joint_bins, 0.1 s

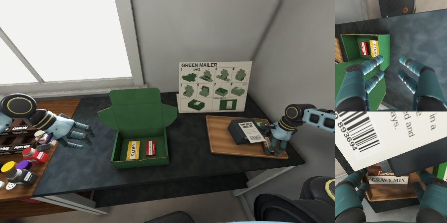R joints 60 96 -91 85 96 -60 14, 318 -596 28, -2 0 -100, 89 -46 -2, 97, tips 18 -56 131, 19 56 131, -19 56 131, -19 -59 130. L joints 70 62 -72 99 104 -81 -67, 465 224 161, -7 -42 -90, 16 89 -43, 30, tips 18 23 131, 19 -23 131, -19 -23 131, -19 23 131. Torso joints 713. Base. Head -15 47. Camera 129 -19 613, 66 -18 -73, -26 -97 0

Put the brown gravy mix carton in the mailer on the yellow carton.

128 128 128 128 128 127 128 222 128 128 128 128 128 128 128 128 128 128 129 128 128 128 128 128 128 128 128 70 128 128 128 128 128 128 128 128 128 128 128 128 128 128 128 128 128 128
